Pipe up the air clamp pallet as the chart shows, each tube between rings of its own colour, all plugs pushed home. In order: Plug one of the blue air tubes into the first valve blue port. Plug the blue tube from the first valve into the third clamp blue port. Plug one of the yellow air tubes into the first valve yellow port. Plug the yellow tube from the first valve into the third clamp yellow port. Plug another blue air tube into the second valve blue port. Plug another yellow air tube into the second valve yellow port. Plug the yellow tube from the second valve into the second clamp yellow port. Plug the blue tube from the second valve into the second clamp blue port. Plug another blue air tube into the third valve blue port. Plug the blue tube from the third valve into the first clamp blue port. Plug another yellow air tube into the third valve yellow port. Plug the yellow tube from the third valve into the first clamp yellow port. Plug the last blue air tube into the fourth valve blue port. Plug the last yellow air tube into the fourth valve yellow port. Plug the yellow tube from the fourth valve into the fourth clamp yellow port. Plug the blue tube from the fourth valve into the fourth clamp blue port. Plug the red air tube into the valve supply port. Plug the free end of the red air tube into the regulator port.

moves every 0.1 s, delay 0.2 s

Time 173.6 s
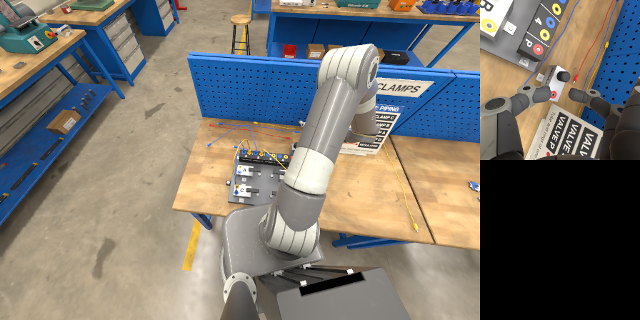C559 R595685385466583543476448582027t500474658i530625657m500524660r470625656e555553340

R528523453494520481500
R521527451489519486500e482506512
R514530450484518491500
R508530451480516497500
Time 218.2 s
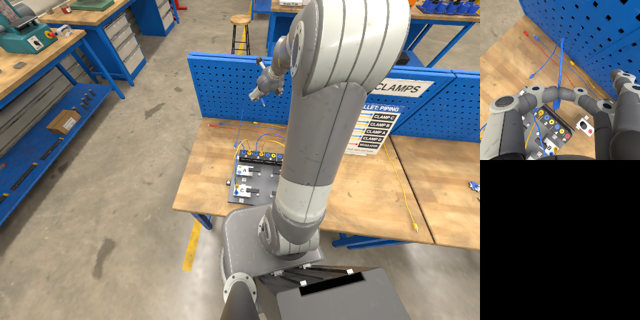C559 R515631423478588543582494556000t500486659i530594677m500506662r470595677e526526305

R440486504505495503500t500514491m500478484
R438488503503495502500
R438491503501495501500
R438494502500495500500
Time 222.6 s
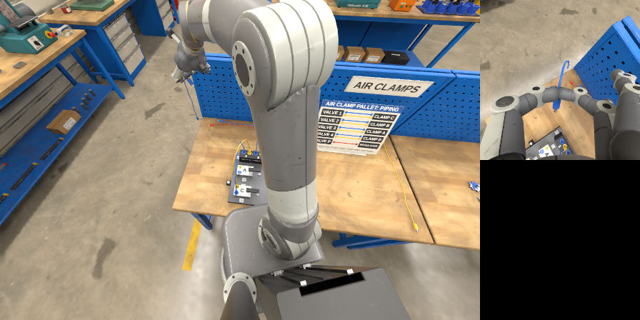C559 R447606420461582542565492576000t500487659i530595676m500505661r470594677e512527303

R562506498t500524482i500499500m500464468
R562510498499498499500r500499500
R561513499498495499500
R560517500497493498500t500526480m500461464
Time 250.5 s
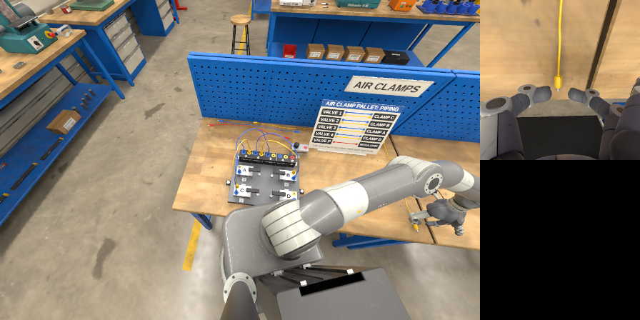C559 R715712292502598480599495485026t500474658i530625657m500523660r470624657e620611305

R501518509
R500516506
R500511502
R500506500
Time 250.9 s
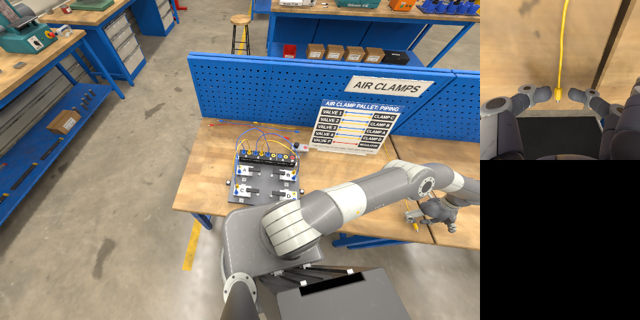C559 R715719295502598479599495487026t500474658i530625657m500523660r470624657e621618304

hold
hold
Rt500502501m500496500
Rt500503501m500495500
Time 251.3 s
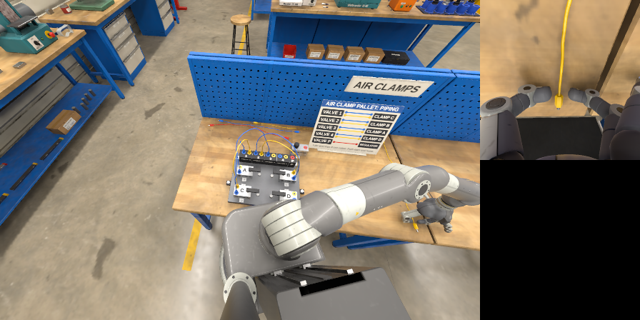C559 R715721296502598479599495487026t500475657i530625657m500523660r470624657e621619304

Rm500495500
Rt500504500m500495500
Rm500495500
Rt500503500m500495500
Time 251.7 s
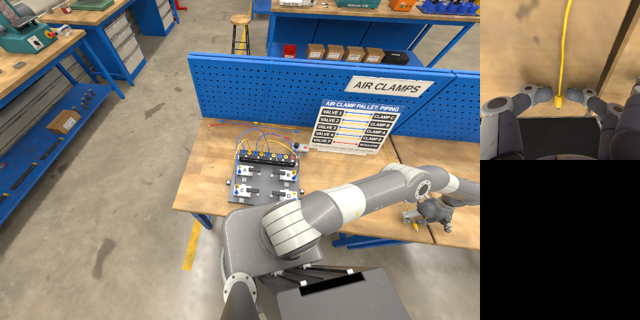C559 R715721296502598479599495487018t500477658i530625657m500518660r470624657e621619304

Rt500503500m500495500
Rt500504500m500495500
Rm500495500
Rt500504501m500495500
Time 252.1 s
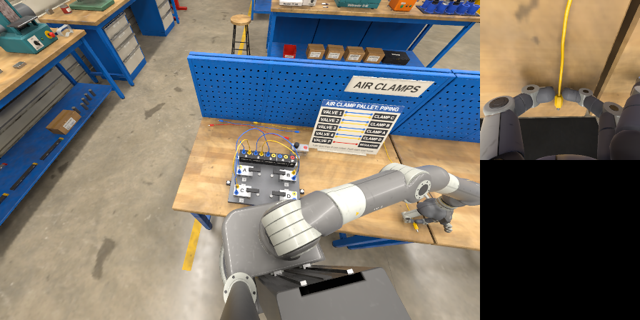C559 R715721296502598479599495487008t500481657i530625657m500512660r470624657e621619304

Rt500504501m500495500
Rt500504501m500495500
Rt500504501m500495500
Rt500504500
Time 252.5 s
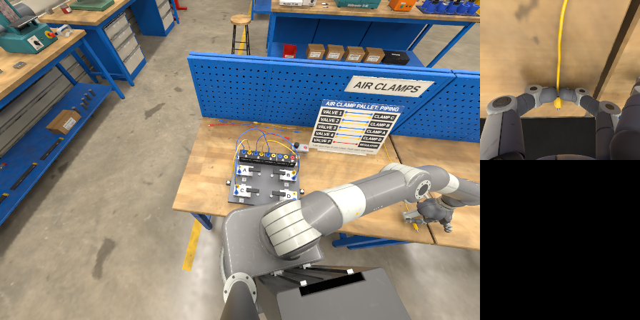C559 R715721296503598479599495487000t500485658i530625657m500507661r470624657e621619304

R500502500t500505500m500498499
Rt500509494i500498502m500484489r500498502
Rt500518488i500495505m500471477r500496504
Rt500524481i500491508m500462465r500493506
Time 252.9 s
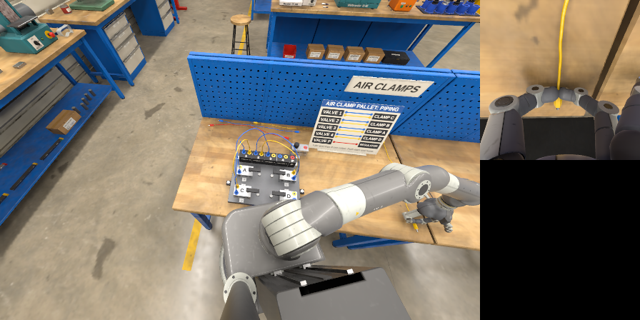C559 R715721296503598479599495487000t500487658i530625657m500506661r470624657e621619304

Ri500491507r500492506
Ri500492506r500492506
R499502500i500492506r500492506
Ri500492506r500492505
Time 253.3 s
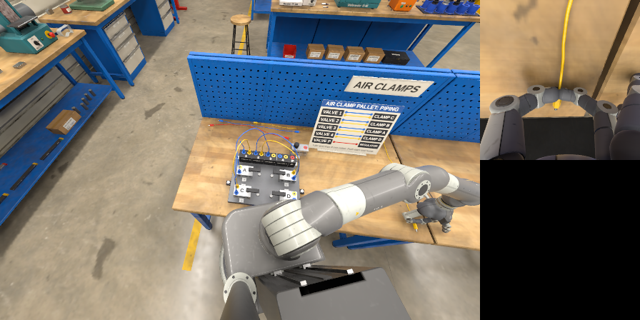C559 R715721296503598479599494487000t500488657i530618663m500505660r470616664e621619304

R498501500r500492505
R498496500i500492506r500492505
R498489500r500492505
R499480500i500492505r500492504
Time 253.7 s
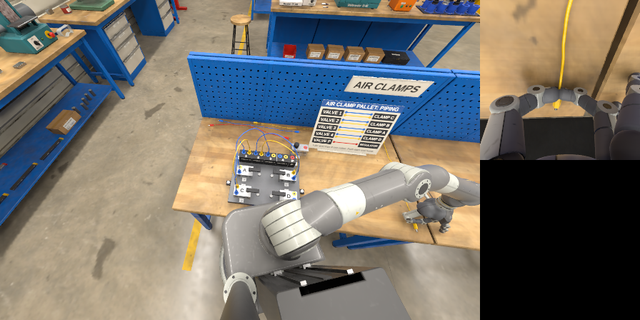C559 R715721296504598479599494487000t500488657i530615666m500505660r470606670e620618305

R499475499t500521485i500495503m500466471r500491504
R500477500t500518488i500493504m500469476r500491504
R499483500t500515490i500492505m500474480r500491504
R500491500t500513492i500492505m500478485r500492503
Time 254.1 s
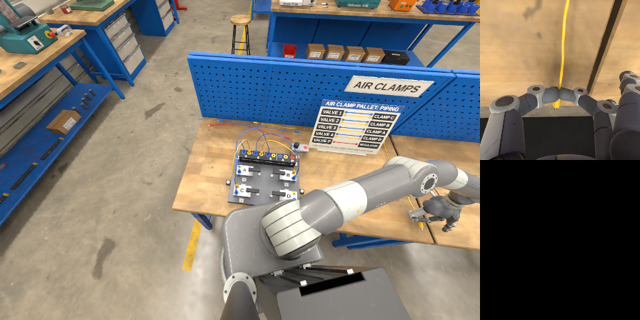C559 R715711296503598479599494487000t500488657i530606671m500505660r470596675e620611306

Rt500512493i500496502m500479486r500496502
Ri500501499r500501500
Rr500503499
Ri500501499r500503499
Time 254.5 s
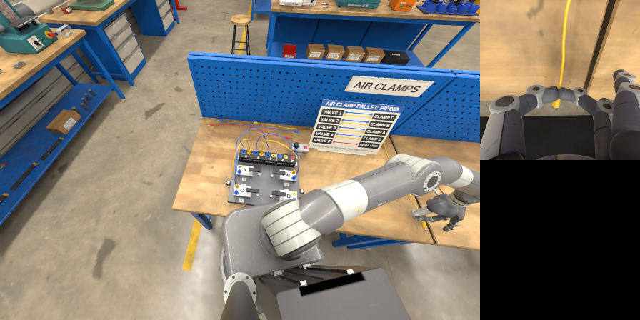C559 R715709296503598479599495487000t500487658i530599675m500505661r470590678e620610306

Ri500499500r500503499
Ri500498501
Ri500497501
Ri500497501
hold
Ri500497501
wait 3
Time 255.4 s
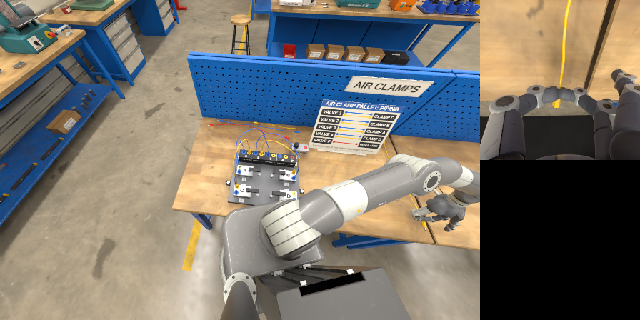C559 R715709296503598479599495487000t500487658i530594676m500505661r470594677e620610306

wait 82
R499491500
R498480501
R495469504t500514491m500477483
R491461506t500512492m500479485
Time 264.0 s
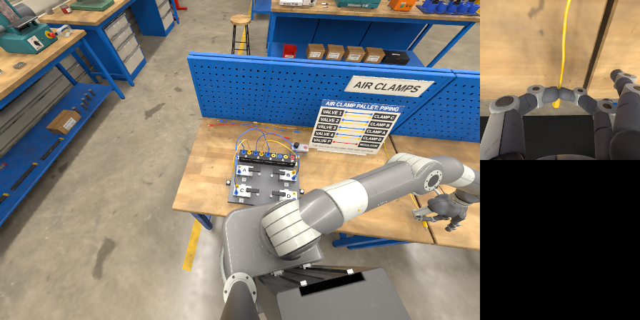C559 R715705296503598479599495487000t500487658i530594676m500505661r470594677e619606307

R487451510500498501500t500514492m500477484
R482445513500496501500t500516489m500474480
R479442515500496501500t500518487m500470476r500501499
R477442517500496502500t500521485m500467472
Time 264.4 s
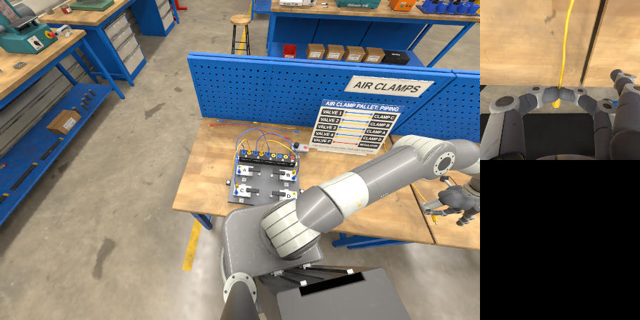C559 R709685300503598480599495491000t500487658i530594676m500505661r470594677e612588313

R477443517501496502500t500523483m500465468e474462511
R476444517502495501500t500525481m500462464
R475444517502495501500
R475444517503495502500
